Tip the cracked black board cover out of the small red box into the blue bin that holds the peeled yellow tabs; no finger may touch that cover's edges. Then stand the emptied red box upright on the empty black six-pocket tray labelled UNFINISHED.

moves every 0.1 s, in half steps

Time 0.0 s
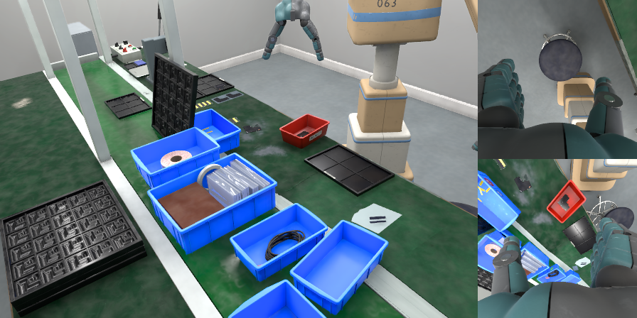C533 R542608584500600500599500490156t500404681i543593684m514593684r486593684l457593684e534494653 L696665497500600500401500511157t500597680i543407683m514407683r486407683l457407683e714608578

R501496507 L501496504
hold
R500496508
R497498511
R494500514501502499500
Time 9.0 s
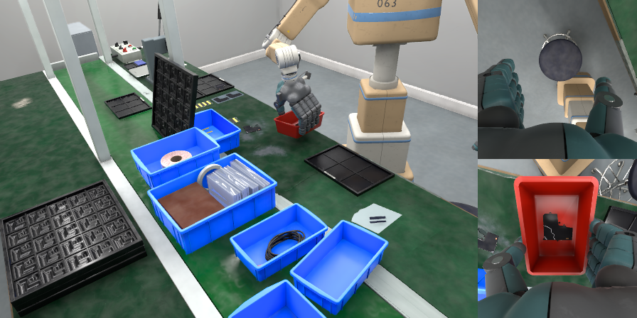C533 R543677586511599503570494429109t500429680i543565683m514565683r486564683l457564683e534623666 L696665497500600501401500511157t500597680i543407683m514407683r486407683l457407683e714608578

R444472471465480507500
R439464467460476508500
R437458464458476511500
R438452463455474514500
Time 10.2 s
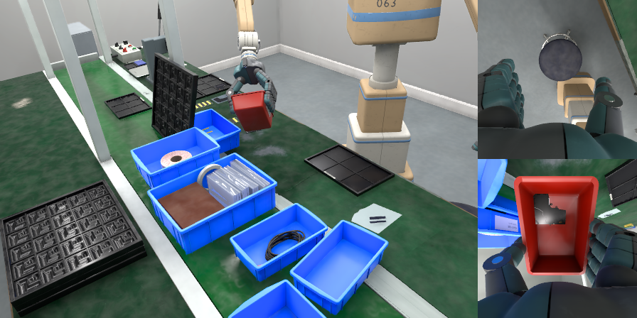C533 R500648568499563423598486488109t500429680i543564683m514564683r486564683l457564683e508563690 L696665497500600501401499511157t500597680i543407683m514407683r486407683l457407683e714608578

R418470551463500520500
R421484568469506517500
R429494576470510513500
R442502578470514513500
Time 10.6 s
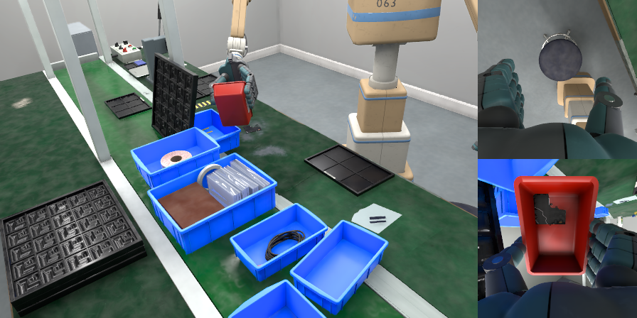C533 R483646582490543410599493486109t500429680i543564683m514564683r486564683l457564683e510558697 L696665497500600501401499511157t500597680i543407683m514407683r486407683l457407683e714608578

R453506572470518510500
R462506563469520508500
R467506552469522508500
R470508541470524510500
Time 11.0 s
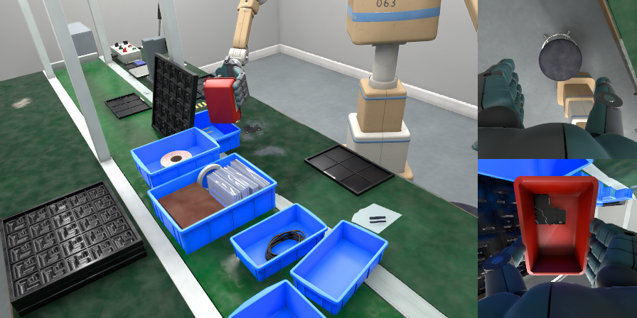C533 R473647594474520406596495472109t500429680i543564683m514564683r486564683l457564683e517574710 L696665497500600500401499511157t500597680i543407683m514407683r486407683l457407683e714607578

R472508531470524510500
R474510525472524508500
R476512521472526508500
R480518520472526508500
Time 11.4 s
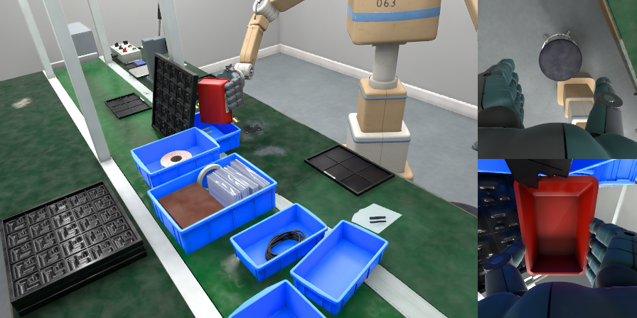C533 R466650599456497410590493456109t500429680i543564683m514564683r486564683l457564683e527595714 L696665497500600500401500511157t500597680i543407683m514407683r486407683l457407683e714607578

R483522517473526507500
R489520514473528504500
R493520513473530504500
R497518514475530506500
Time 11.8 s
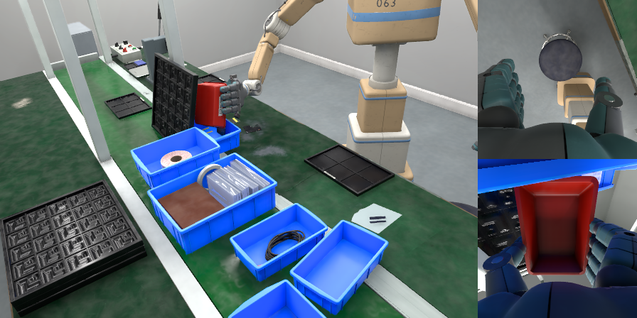C533 R463656602439478424579486440109t500429680i543564683m514564683r486564683l457564683e538615708 L696665497500600500401500511157t500597680i543407683m514407683r486407683l457407683e714607578

R501512513476528504500
R504506513480522503500
R504502510483518503500
R504498507
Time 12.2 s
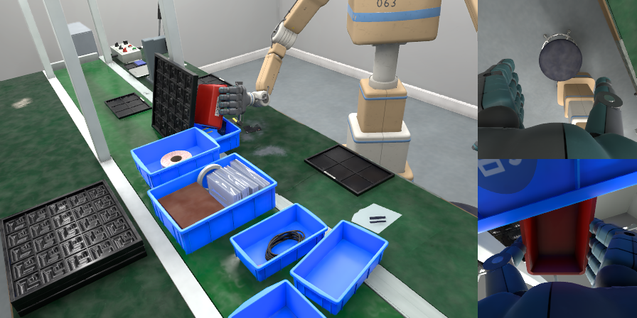C533 R464657605428467439569479431109t500429680i543564683m514564683r486564683l457564683e545625699 L696665497500600500401500511157t500597680i543407683m514407683r486407683l457407683e714607578

R503494503497504500500
hold
hold
R510478493493504496500
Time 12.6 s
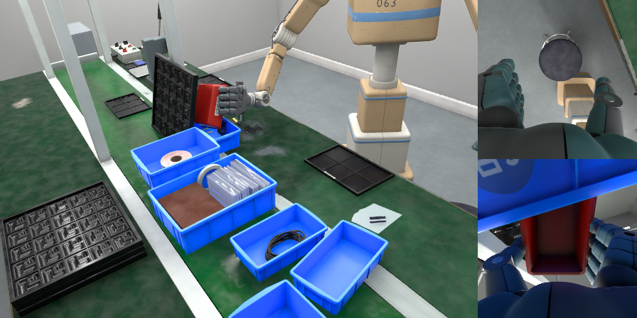C533 R463657605427467440568478430109t500429680i543564683m514564683r486564683l457564683e546626699 L696665497500600500401500511157t500597680i543407683m514407683r486407683l457407683e714607578

R517458483486508491500
R528448475480514483500
R537448475475520477500
R544452473473522473500 L503496503
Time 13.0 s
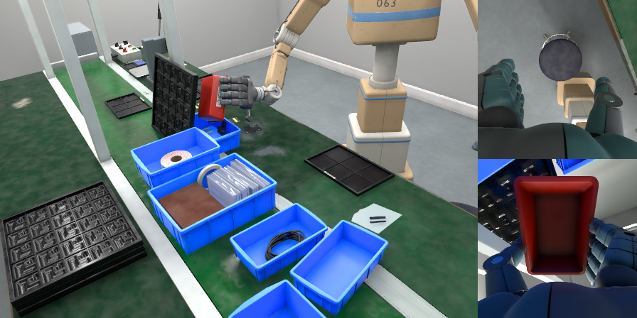C533 R470647599416470455554457428109t500429680i543564683m514564683r486564683l457564683e548627700 L696665497500600500401500511157t500597680i543407683m514407683r486407683l457407683e714607578

R545460472475522469500
R547466470476522467500
R547472470478522466500
R550478471479518462500
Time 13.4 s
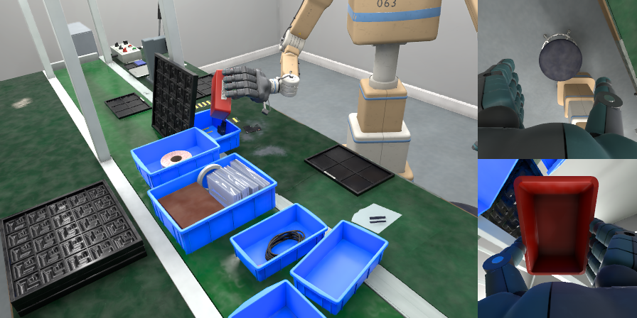C533 R479641593404489474527434430109t500429680i543564683m514564683r486564683l457564683e553633693 L696665497500600500401500511157t500597680i543407683m514407683r486407683l457407683e714607578

R552486468480516460500
R557498461482512459500
R561510454483508458500
R565520449486504455500
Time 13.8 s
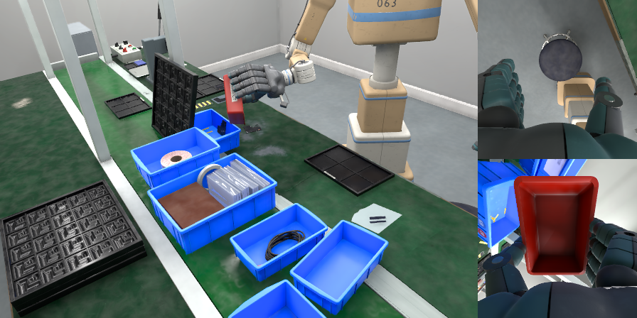C533 R492643584404519482496421438109t500429680i543564683m514564683r486564683l457564683e559638681 L696665497500600500401500511157t500597680i543407683m514407683r486407683l457407683e714608578

R567528445486502455500
R570532442486502455500
R574534441487502453500
R579532441487500453500
